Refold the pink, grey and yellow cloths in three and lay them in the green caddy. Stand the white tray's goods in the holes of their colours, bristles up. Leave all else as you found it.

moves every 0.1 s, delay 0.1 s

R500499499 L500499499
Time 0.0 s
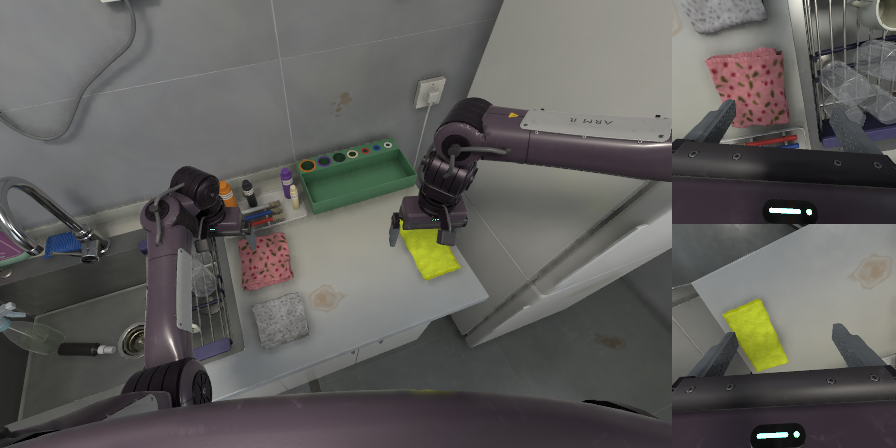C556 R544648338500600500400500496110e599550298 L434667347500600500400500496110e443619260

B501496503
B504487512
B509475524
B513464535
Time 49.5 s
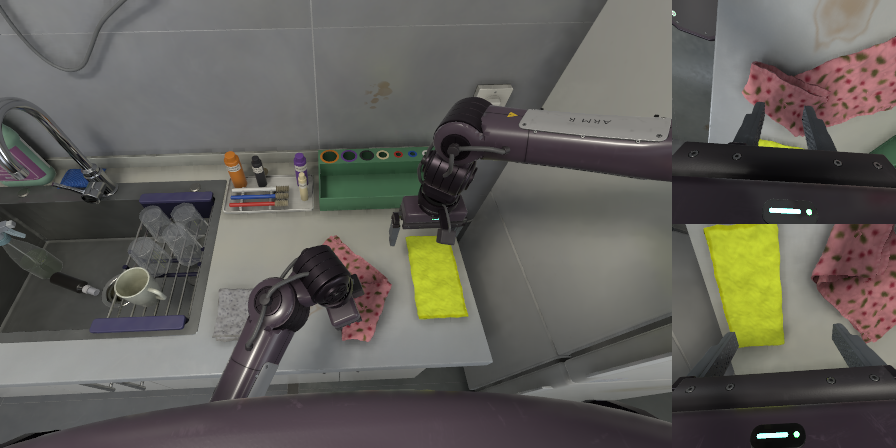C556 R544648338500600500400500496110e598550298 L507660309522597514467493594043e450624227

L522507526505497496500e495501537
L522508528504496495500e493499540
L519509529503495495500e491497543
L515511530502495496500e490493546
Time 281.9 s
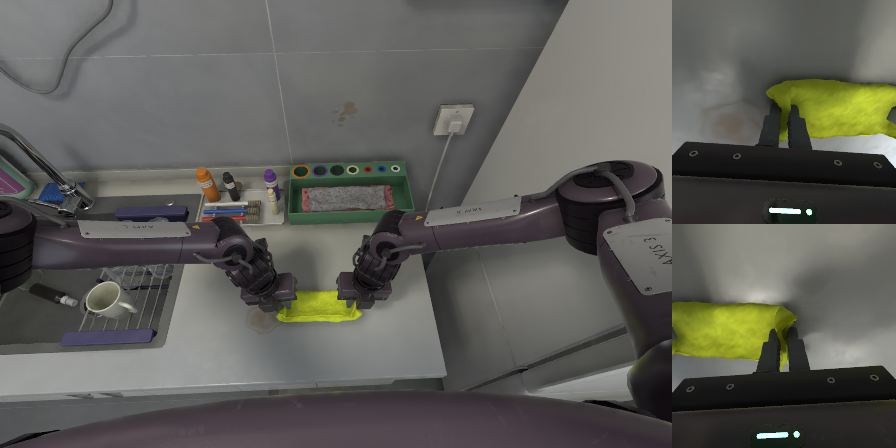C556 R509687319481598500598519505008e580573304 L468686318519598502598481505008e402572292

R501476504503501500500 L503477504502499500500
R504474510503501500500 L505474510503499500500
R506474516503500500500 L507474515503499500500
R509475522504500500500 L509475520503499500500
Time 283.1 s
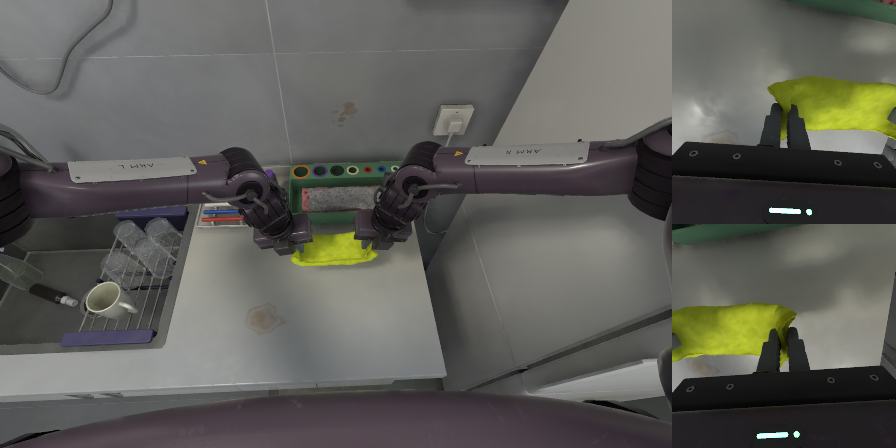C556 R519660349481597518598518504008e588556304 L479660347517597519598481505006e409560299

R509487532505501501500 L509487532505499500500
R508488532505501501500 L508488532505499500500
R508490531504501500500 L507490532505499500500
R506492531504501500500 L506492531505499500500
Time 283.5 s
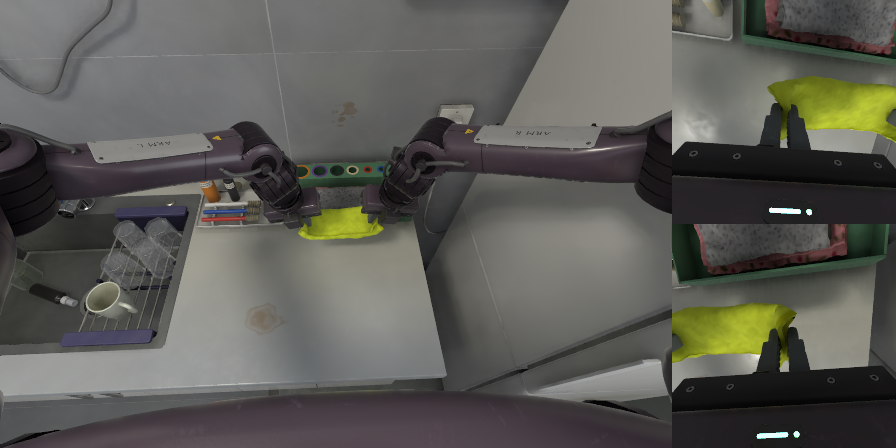C556 R523655364481595525598519504008e587554304 L483655362517595526598481505006e416559302

R505492531504501500500 L505493531504499501500
R505493531504500500500 L504493531503499501500
R504493532503500500500 L504493532503500500500
R504494532502501500500 L504494532503500500500
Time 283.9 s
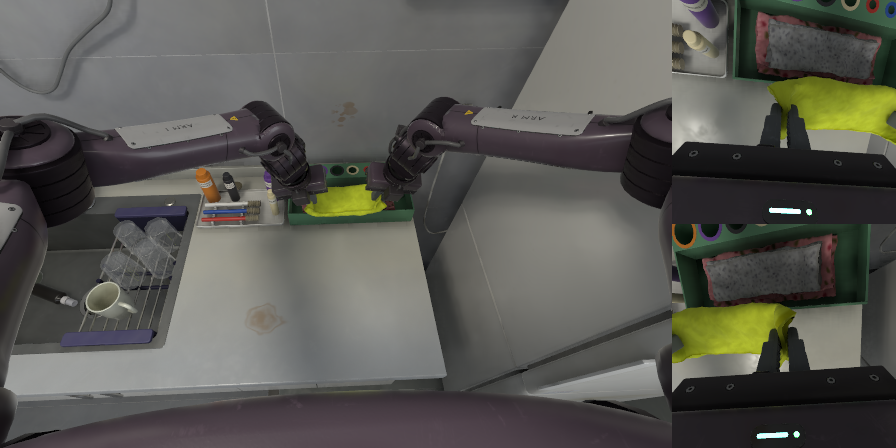C556 R525653377481594529598519505008e583554306 L485653375516594530598481505006e425559305

R503495532503501500500 L503495531503499500500
R503496529 L502496529503499500500
R502496525502500500500 L501496526
R501497520502500500500 L501497520502500500500
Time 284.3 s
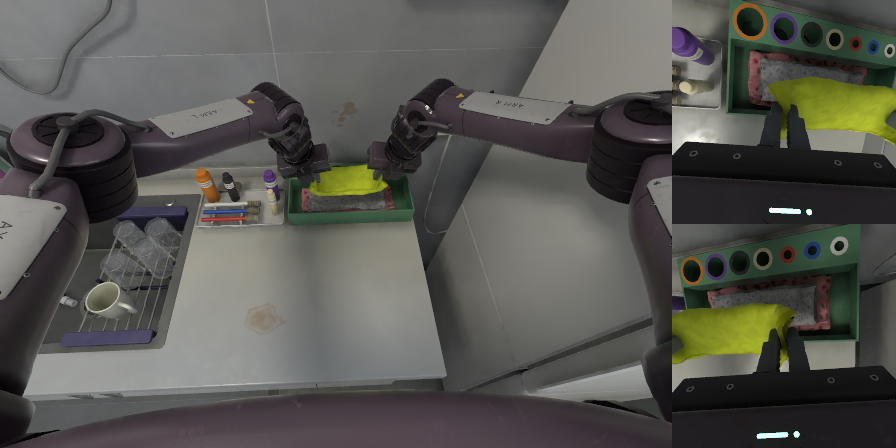C556 R527651392480593532598519504008e574556309 L487651390516593533598481505006e438560306

R501498515502501500500 L500497514
R501498507 L499498506
R500498501501500499500 L499498500
L498499497501499500500
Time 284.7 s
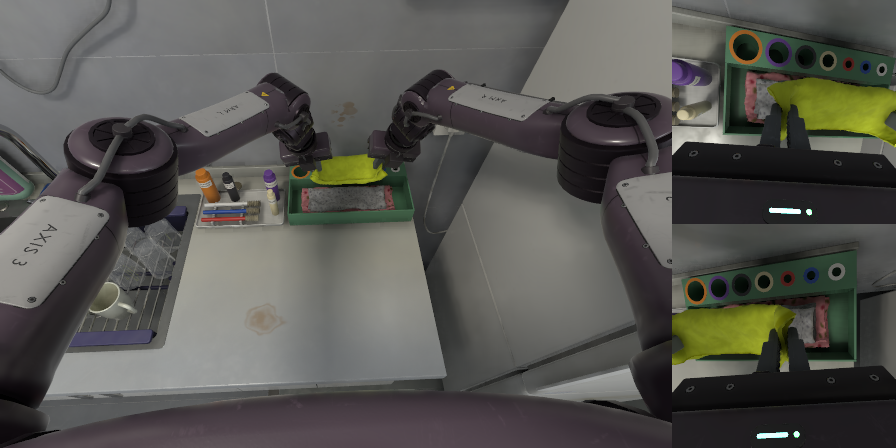C556 R527651397481592534598519504008e570557309 L487651395516592534598481505006e445561306

hold
L498499497
hold
hold
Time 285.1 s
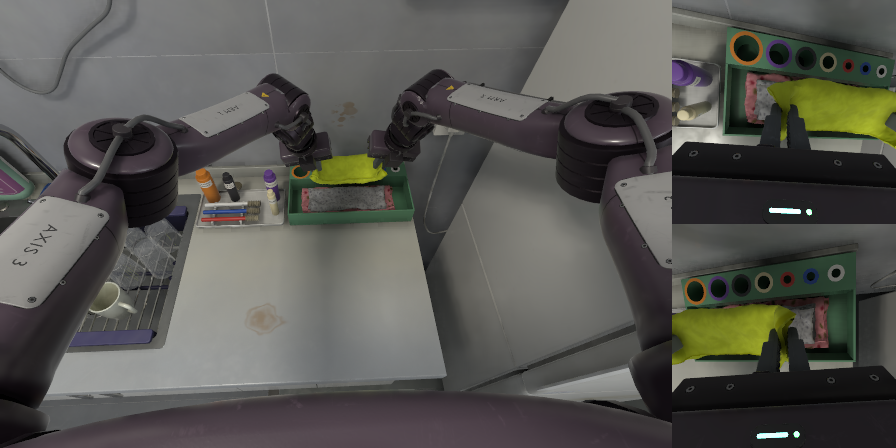C556 R527651397481592534598519504008e570557310 L487651395516592535598481505006e444561306

R500499497 L498499496
L498499495
L498498495
hold
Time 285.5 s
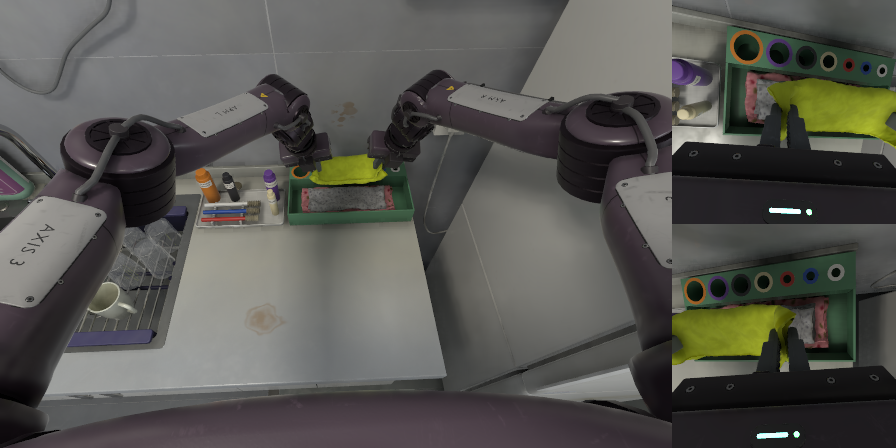C556 R527651397481592534598519504008e570557310 L487651395516592535598481505006e443561306

hold
hold
R500499497
hold
R500502498e493503501 L498502497e509504500
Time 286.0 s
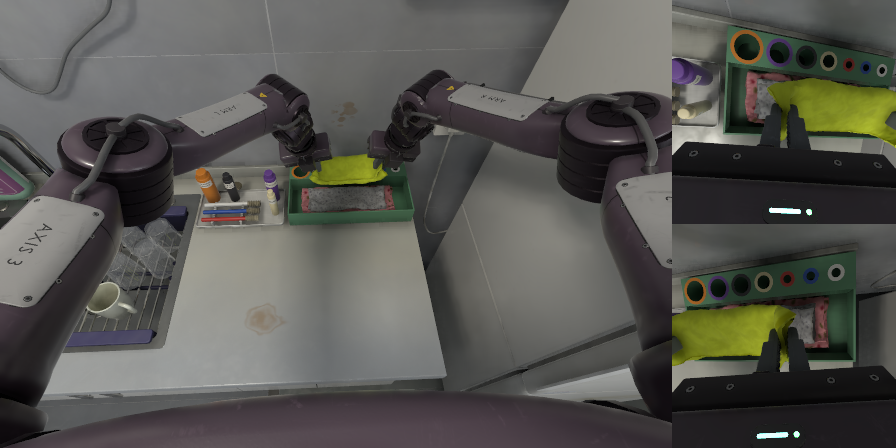C556 R527651396481592534598519504008e571557309 L487651395516592535598481505006e443561306

R500508498e492510502 L498508497e509510500
R500515498e492518501 L499515497e508519500
R500522498e492523501 L499522497e510524499
R500519499e493522501 L499519498e509521499
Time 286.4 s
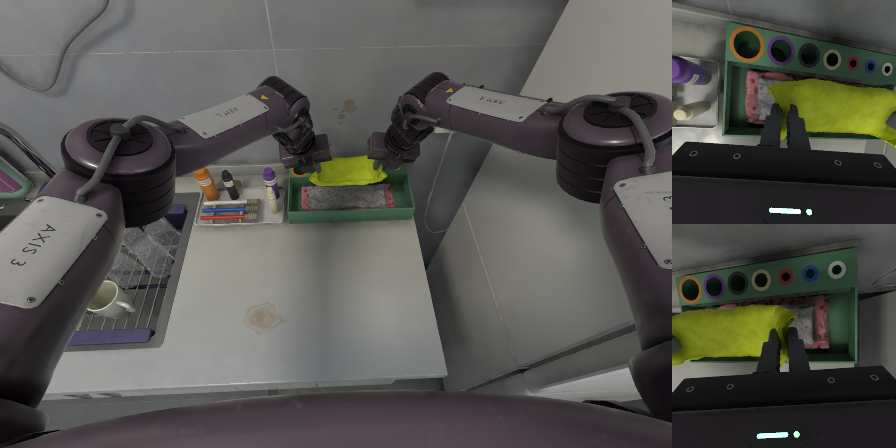C556 R527653397481592534598519504008e570558310 L487653395516592535598481505006e444562306

R500517498e494521501 L499517498e508521499
R499515497e494520501 L498515497e507521499
R499515497e494519501 L498515496e507519499
R500514498e494518501 L498514497e507518500
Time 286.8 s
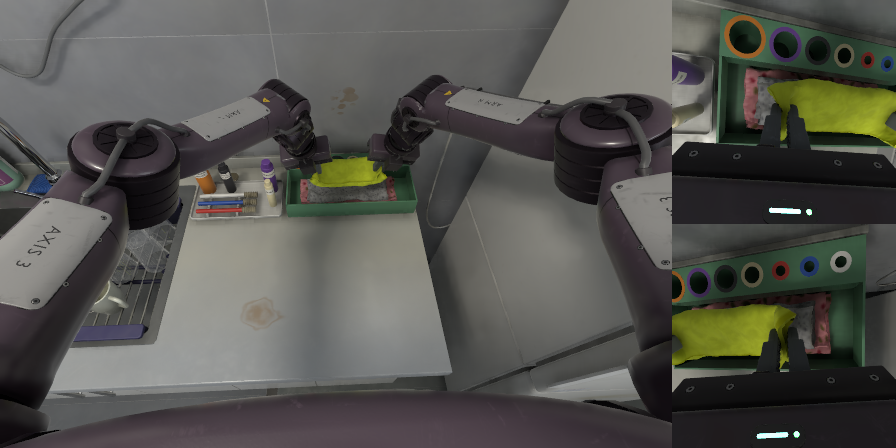C556 R527653396481592534598519504008e570558310 L487653395516592535598481505006e444563306

R500515498e494520501 L499515497e507520500
R500516499e494520501 L499516497e507520499
R500516499e494521501 L498517497e507521499
R500516498e494520501 L499516497e507521499
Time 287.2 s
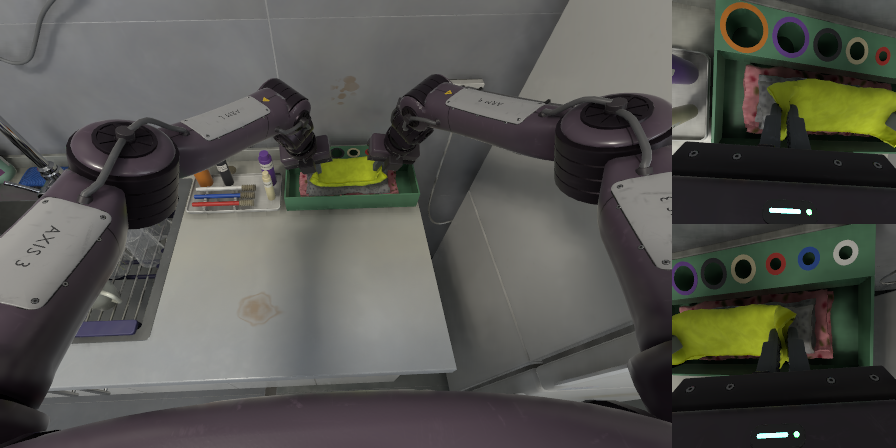C556 R527653397481592534598519504008e570558310 L487653395516592535598481505006e444563306

R500515497e495519501 L498515497e506519500
R499511498e496517501 L499511497e504517500
Re496511501 Le504510500
hold
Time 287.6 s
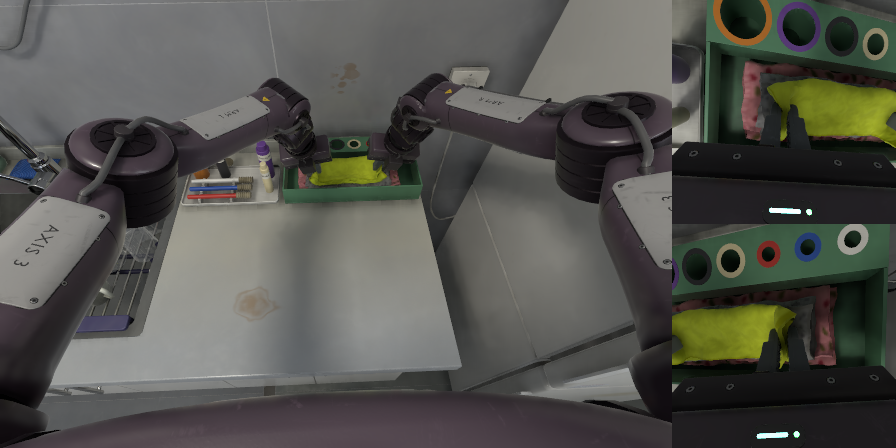C556 R527651396481592534598519504008e570556310 L487651395516592535598481505006e443561306

R500498498
hold
hold
R500503498 L499503497500501501500
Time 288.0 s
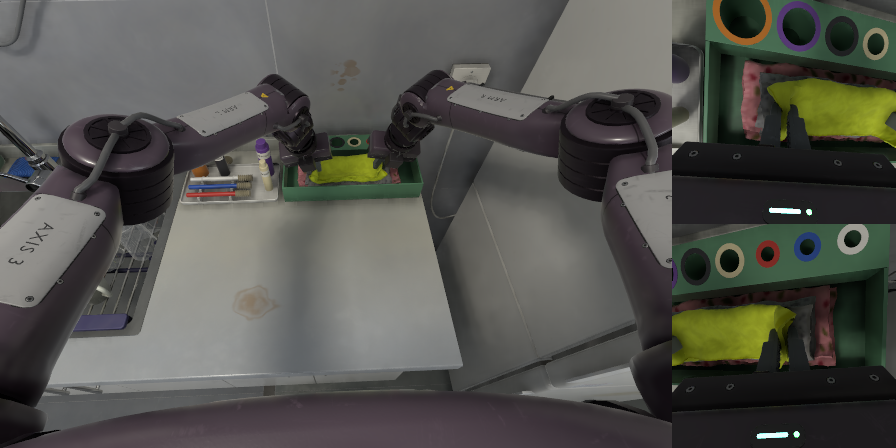C556 R527651397481592534598519504008e570556310 L487651395516592535598481505006e443561307

R500505497500500499510 L498505496500501502512
R502504497 L497504496
R503501498500500499520 L495501497500500501522
R505499498 L494499497
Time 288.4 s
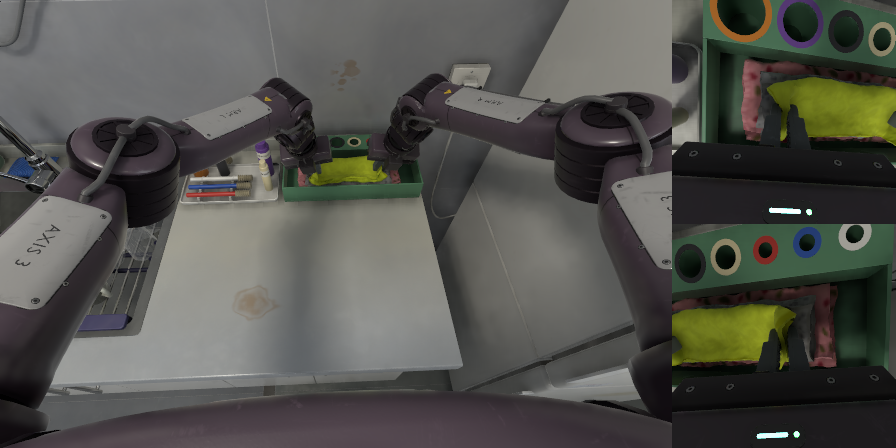C556 R528653396482592534598517504008e570557310 L486653394514593535598483504024e444561306

R505498498500500500524 L494498497500500500508
R507497498 L492497496
R506495498 L493495496
R505490497 L494490496
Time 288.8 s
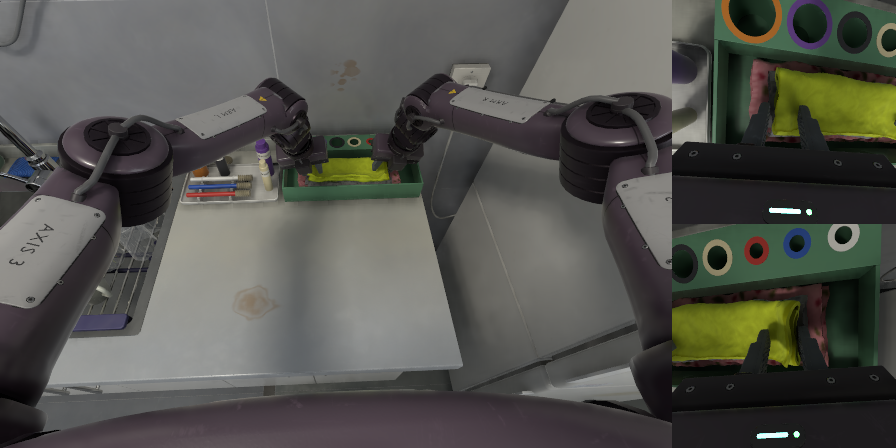C556 R530652396482592534598517504032e572556309 L483652394514593535598483504032e441560307

R502485496 L496485495
R501481496 L498482495
R500481496 L499481495500500500503
R500487497 L499488496
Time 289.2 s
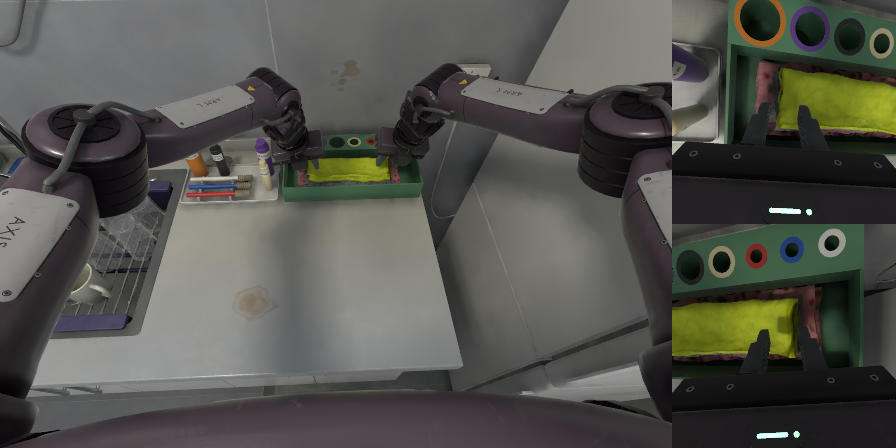C556 R531646395482592534598518504032e576552309 L483646393514593535598483504032e436556307

hold
hold
L499500498500500500503
L499499498
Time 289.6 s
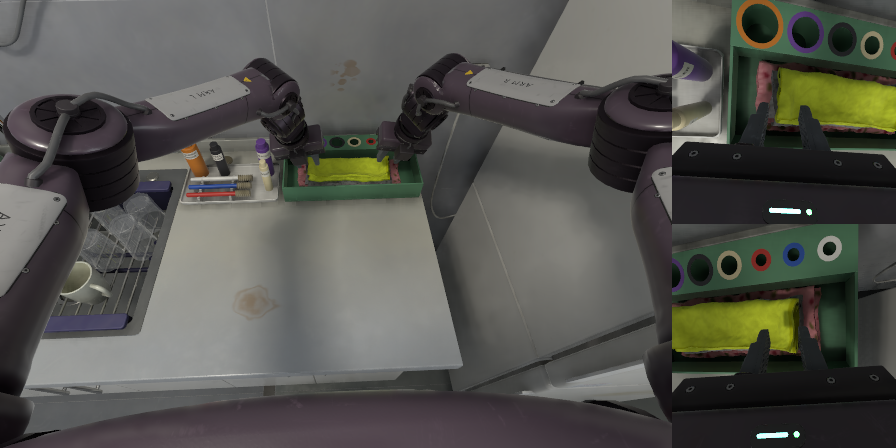C556 R531644395482592534598518504032e576552309 L482644393514593535598483504035e435555307

hold
hold
hold
hold
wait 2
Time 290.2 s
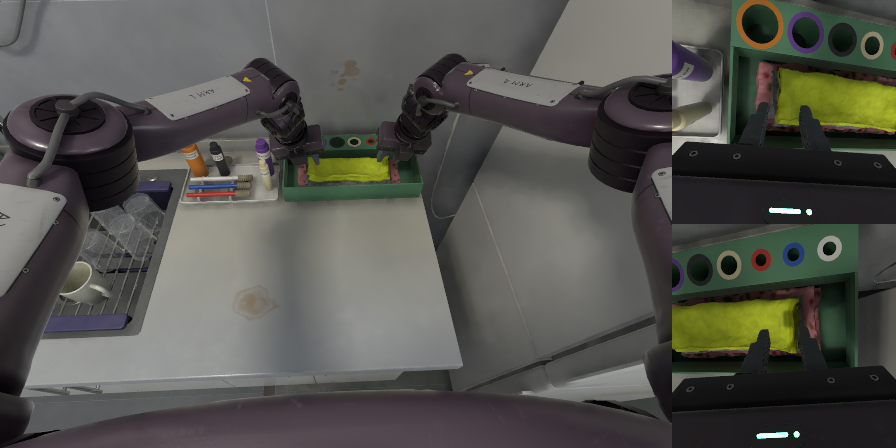C556 R531644395482592534598518504032e576552309 L482644393514593535598483504035e435555307

L500499499
hold
hold
hold
R494502493 L505502494500500499500
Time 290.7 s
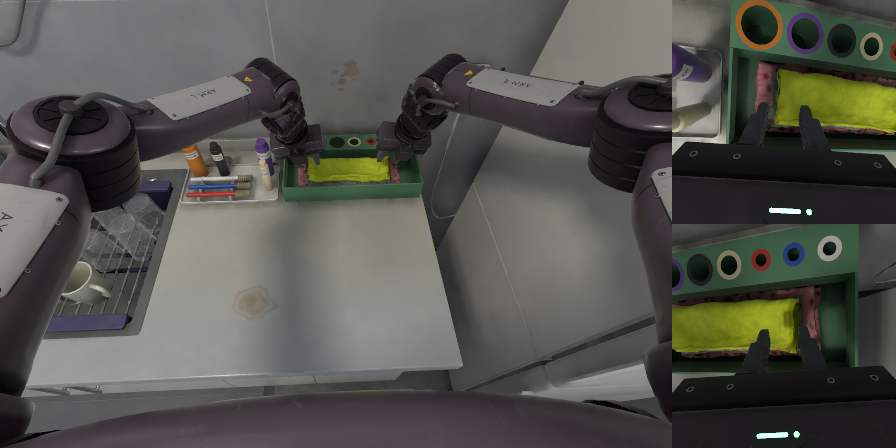C556 R531644395482592534598518504032e576552309 L482644393514593535598483504035e436555307

R490505487 L511505491
R489508485 L512508490
R491510487 L510510491
R494513491 L505513494
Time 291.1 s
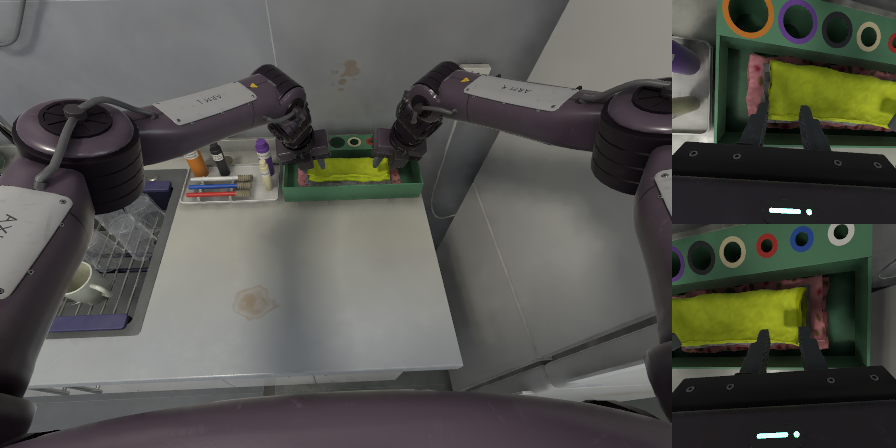C556 R527647391482592534598518504032e577553308 L487647390515593535598482504035e437557307

R498514495 L501514496
R500513498 L499513498
R499510499 L499510498
R499506498 L500506498
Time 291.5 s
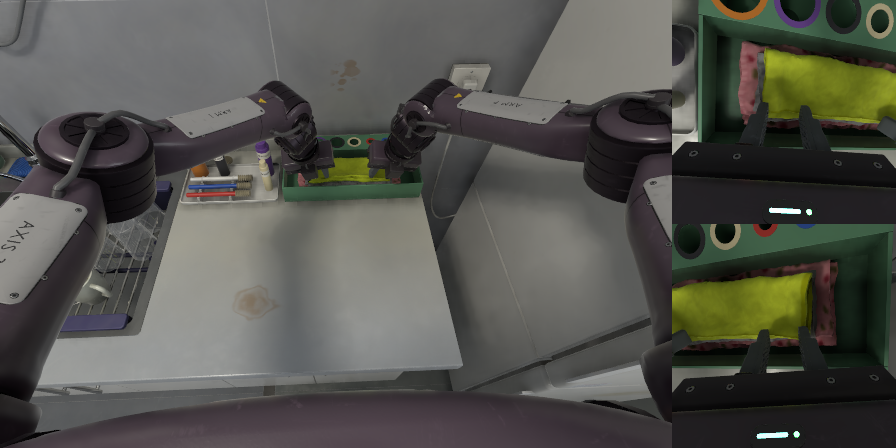C556 R527653389482592533598518504032e576556308 L488653389515593535598483505035e439561306

R500502498 L499502498500500500497
L499500498500500500508
L499498498
R500493499 L499493498
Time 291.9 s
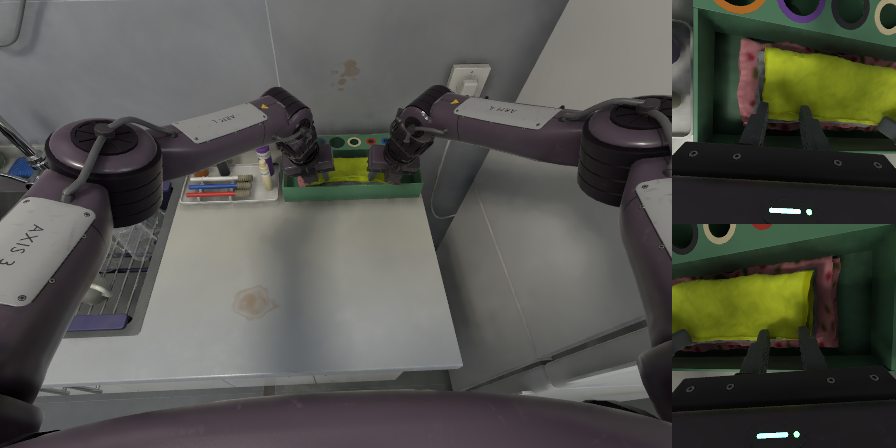C556 R526654389482592534598518504032e576557308 L488654390515593535598483504035e439561307

R500486499 L499486498
R501478498 L497478497
R502473497 L496473495
R504470497 L495471495
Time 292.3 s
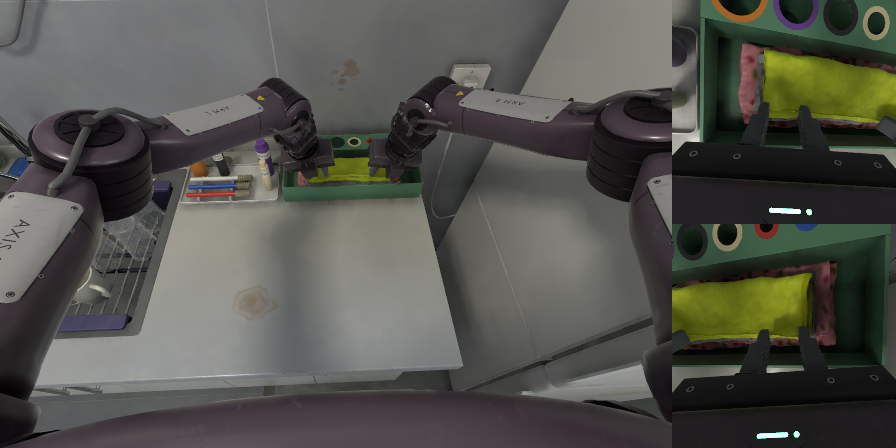C556 R527646389482592534598517504032e579552308 L487646389515593535598483504033e435556307

R504473497 L495474495
R503484498e499490500 L496484497e498495500
L498494498e503499501
R499499499 Le506500502
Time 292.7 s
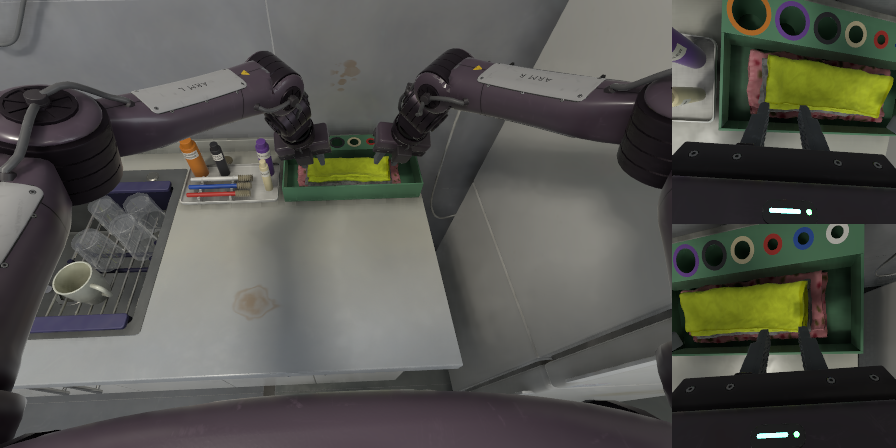C556 R529639389482592534598518504032e581547307 L486638388515593535598483505033e432552307

hold
hold
R500497497 L498496496499497499500
R501495497 L497492494498493499500
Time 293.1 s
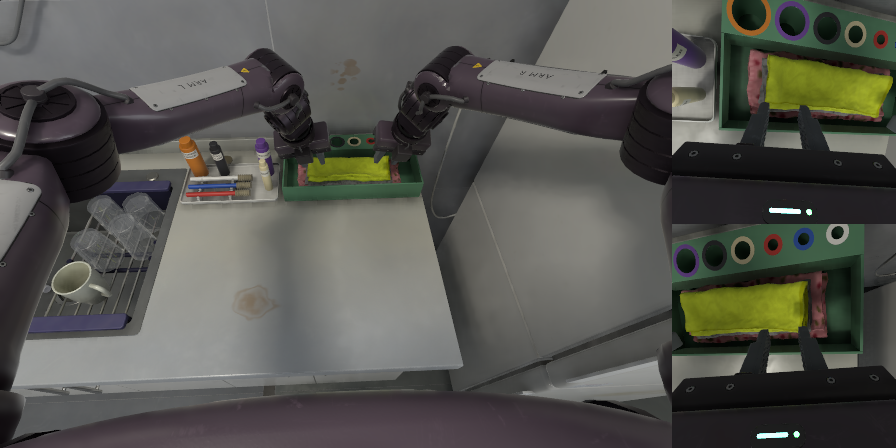C556 R529638389482592534598518504032e581547307 L486638388515593534598482506033e431551307

R502493497 L496488493497490499500
R502492496 L496486492496488498503
R502491496 L495486490494486497500
R502491497 L495486489494485497500
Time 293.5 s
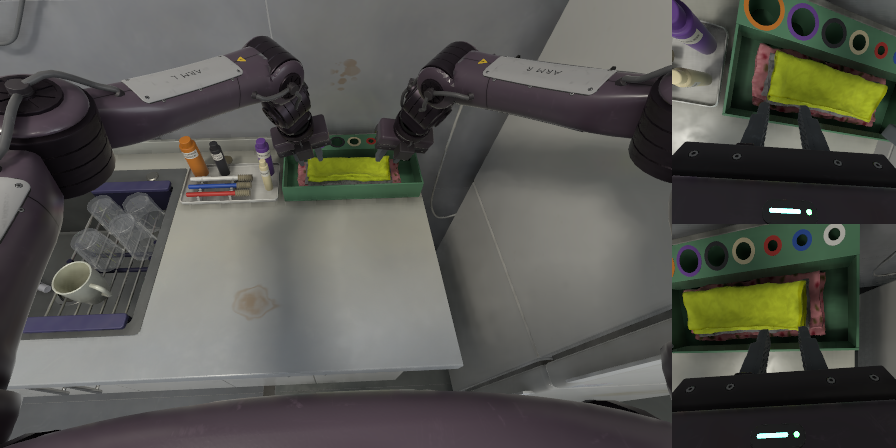C556 R529635388482592534598518504032e583545306 L484633385512594531596481522033e430549307

R501492497 L494488489494484498500
R501493497 L494490489494484498500
R502494497 L494491490496483497500
R501495497 L493493491499483497500
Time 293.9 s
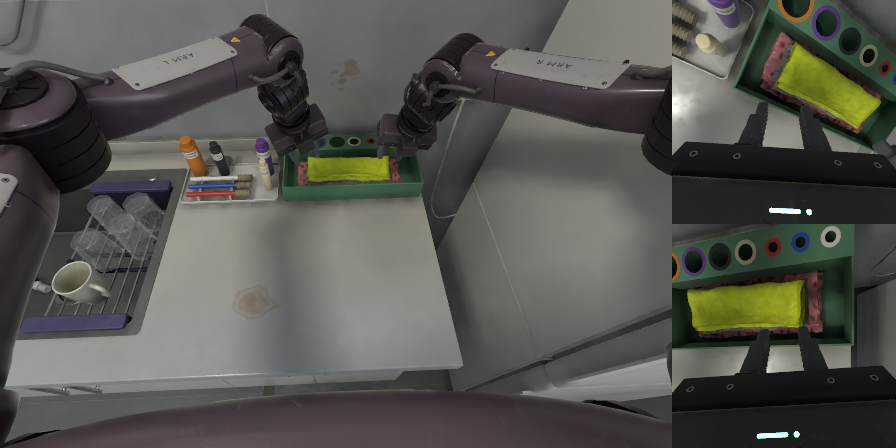C556 R530632387482592534598518504032e585544305 L482628381508596525584479550036e429548307

R500495498 L494494491500483497500
R500495498 L494495491500483497500
R501495498 L494495491500483497500
R501496498 L494495491499483497500
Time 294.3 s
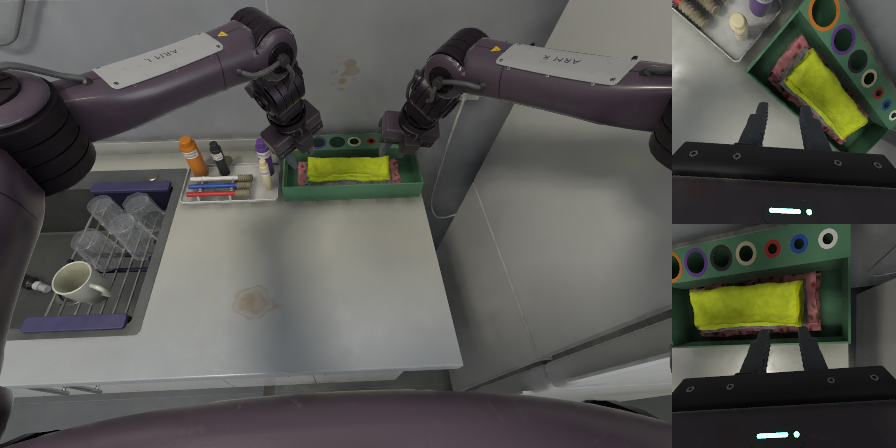C556 R531630387482592534598518504032e585543305 L479626378506596527567476570036e425549306

R501496498 L494496491499483497500
R501496497 L494496491500483497500
R500496498 L493496491500483497500
R500497498 L494496491500483497500
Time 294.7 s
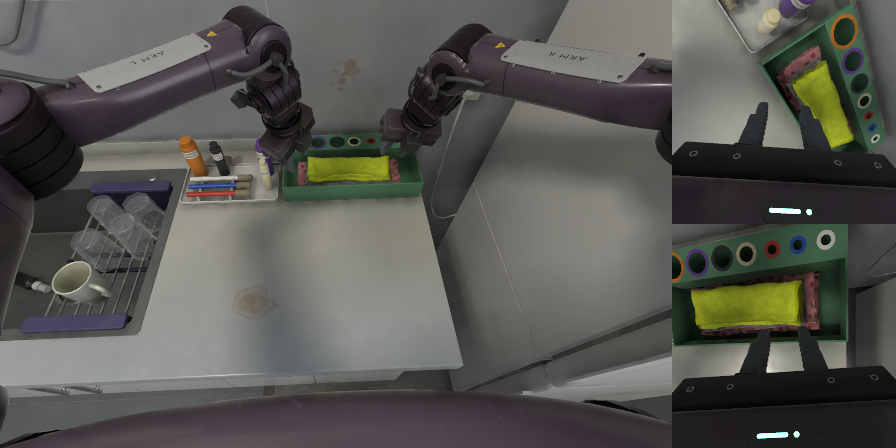C556 R531629386482592534598518504032e586542304 L477624375503596528548474584036e421550305

R500497498 L493497492500483497500e499495500
R501497498e496500502 L493497492500483497500e499491500
R501497498 L494497493500483497500e500491500
L494499493500483497500e501491500
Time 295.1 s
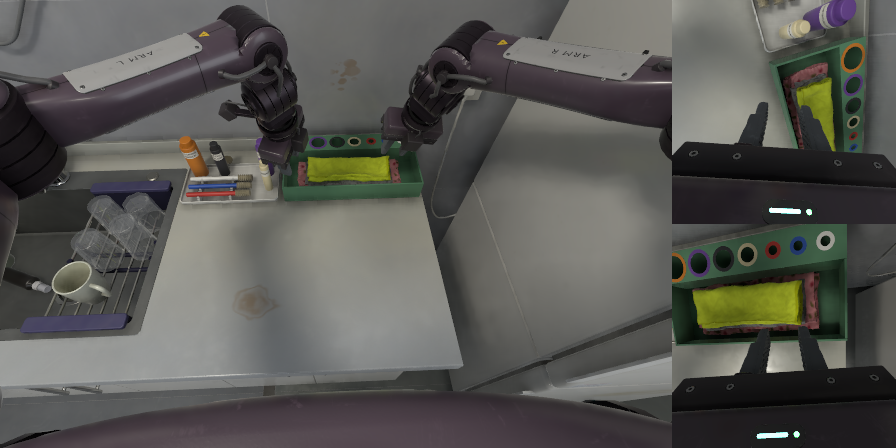C556 R532628386482593533598517504032e586541304 L475623372501596528523472593036e419547304

R500498498 L493498494501483496500e499492500
R500498498 L493499494501484495503e494497498
L494499494503485494500e492500498
R500499498 L494500494504484494500
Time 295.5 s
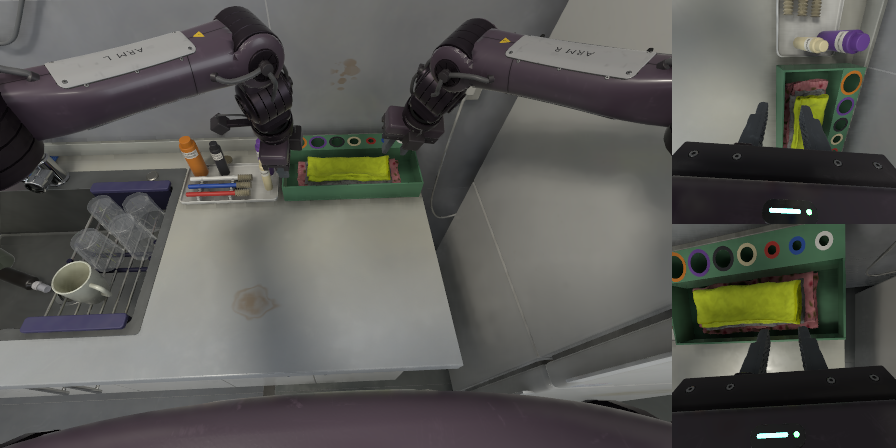C556 R532628386482592534598518504032e587541304 L472623369500595530493470595036e415545303

R500497498 L493499496505485493500
L493499496505485493500
L493500495505485494500
R500499498 L494500495505485494500
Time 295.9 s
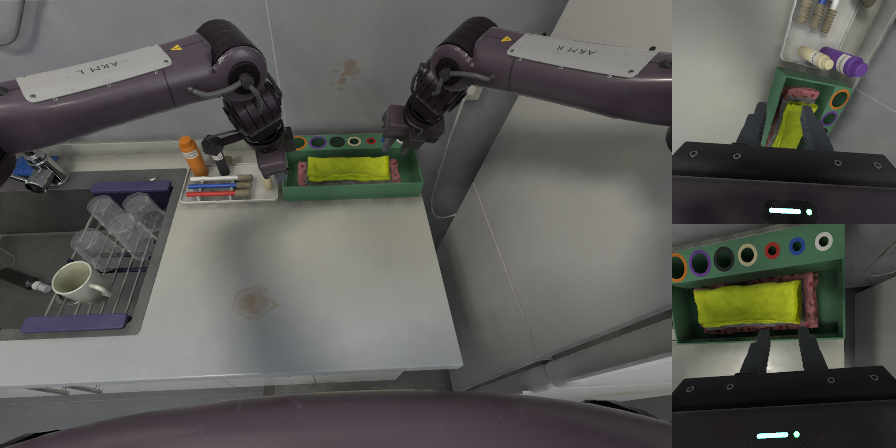C556 R532627386482592534598518504032e587541304 L469623368501593538468465588039e408547300

L494501496505485493500
R500498499 L493500497505484493500
R500498499 L493500497505484493500
L493501497505485494500
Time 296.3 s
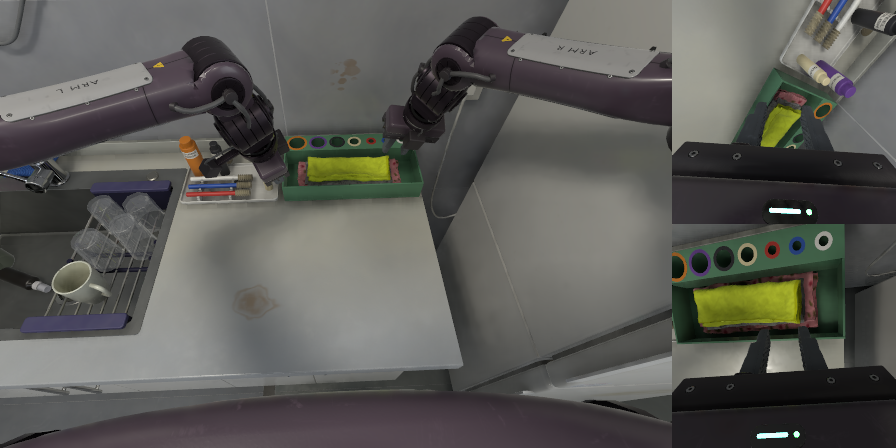C556 R532627386482592534598518504032e587541304 L466623367501589545444463574039e403550297

L493501497505485494500
R500498498 L494500497505485493500e494504496
L493500498505485493500e495504496
L494500499505485493500e497506497
